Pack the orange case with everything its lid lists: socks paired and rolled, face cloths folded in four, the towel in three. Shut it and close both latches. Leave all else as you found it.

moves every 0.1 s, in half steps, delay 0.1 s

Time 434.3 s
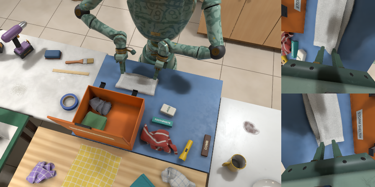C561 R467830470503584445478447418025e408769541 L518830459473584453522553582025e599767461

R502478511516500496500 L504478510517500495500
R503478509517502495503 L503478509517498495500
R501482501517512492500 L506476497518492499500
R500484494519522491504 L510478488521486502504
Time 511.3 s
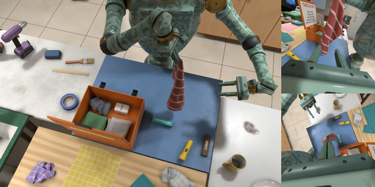C561 R537717410538591482458500409002e463716432 L594770403403524508508500600045e646764471

hold
hold
hold
hold
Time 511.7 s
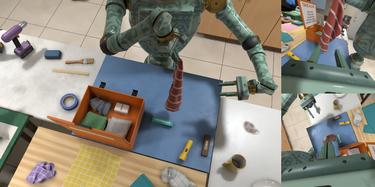C561 R537717410538591482458500409002e463716432 L594770403403524508508500600045e646764471

hold
hold
hold
hold
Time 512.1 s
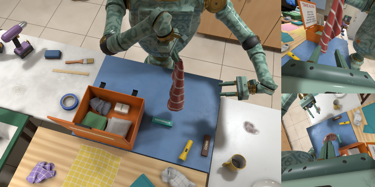C561 R537717410538591482458500409002e463716432 L594770403403524508508500600045e646764471

hold
hold
hold
hold
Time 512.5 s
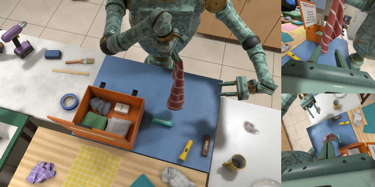C561 R537717410538591482458500409002e463716432 L594770403403524508508500600045e646764471

hold
hold
hold
hold
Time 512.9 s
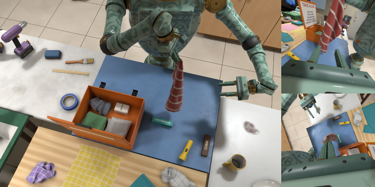C561 R537717410538591482458500409002e463716432 L594770403403524508508500600045e646764471

hold
hold
hold
hold
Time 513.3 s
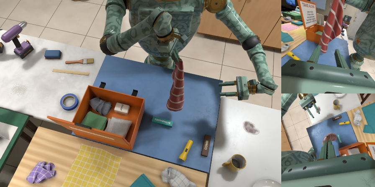C561 R537717410538591482458500409002e463716432 L594770403403524508508500600045e646764471

hold
hold
hold
hold
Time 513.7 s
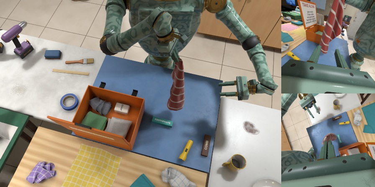C561 R537717410538591482458500409002e463716432 L594770403403524508508500600045e646764471

hold
hold
hold
hold
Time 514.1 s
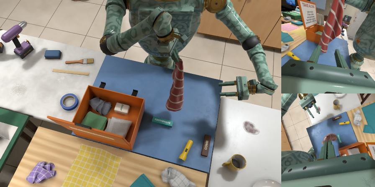C561 R537717410538591482458500409002e463716432 L594770403403524508508500600045e646764471

hold
hold
hold
hold
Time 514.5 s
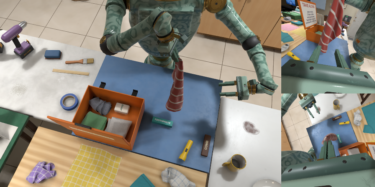C561 R537717410538591482458500409002e463716432 L594770403403524508508500600045e646764471

hold
hold
hold
hold
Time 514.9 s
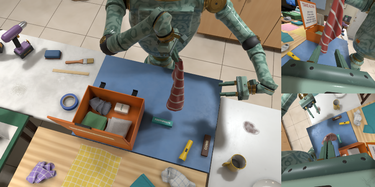C561 R537717410538591482458500409002e463716432 L594770403403524508508500600045e646764471

hold
hold
hold
hold
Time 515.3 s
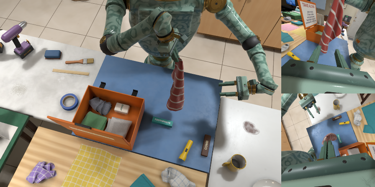C561 R537717410538591482458500409002e463716432 L594770403403524508508500600045e646764471

hold
hold
hold
hold
B498501500
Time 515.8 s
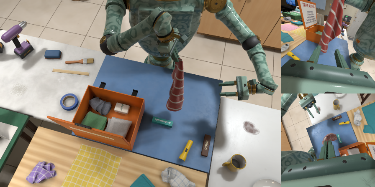C561 R537717410538591482458500409002e463716432 L594770403403524508508500600045e646764471

B490503500
B477507500
R501496510 B466510500
B461512500
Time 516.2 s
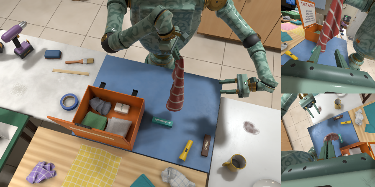C561 R539717416539591483458501409002e465716436 L596771409403524508509500600045e648764476

L501498504 B464511500
B474508500
B488504500
hold
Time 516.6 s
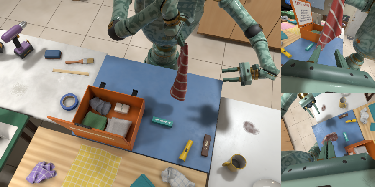C561 R544717431538591482458500409002e470716451 L602770424403524508508500600045e653764490

hold
hold
hold
hold
